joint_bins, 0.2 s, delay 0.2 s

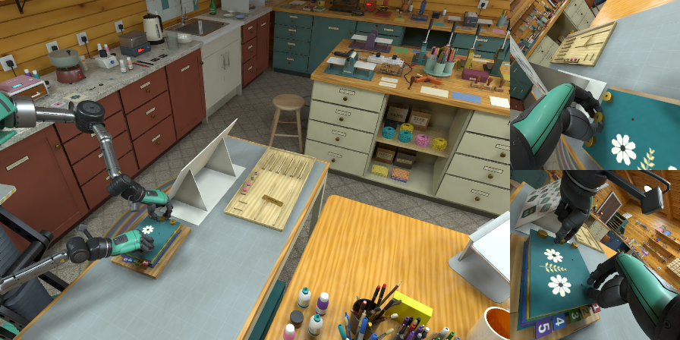R joints 28 14 -49 85 23 -31 5, 517 75 81, 32 28 -90, 66 62 43, 2, tips 15 39 124, 23 56 126, 6 56 126, -10 40 66, -21 39 60. L joints 65 46 -90 96 31 -79 102, 513 228 79, 0 2 -100, -77 -64 -1, 13, tips 13 -31 124, 23 -60 125, 6 -58 124, -10 -40 58, -21 -40 53. Torso joints 351. Base. Camera 988 -568 977, -12 78 -61, 99 17 1

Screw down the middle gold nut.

128 128 128 129 128 127 128 41 128 128 128 128 128 128 128 128 128 128 128 128 128 128 128 142 140 112 122 164 185 45 0 128 128 128 128 128 128 128 127 128 127 128 128 128 127 127 127 128 128 128
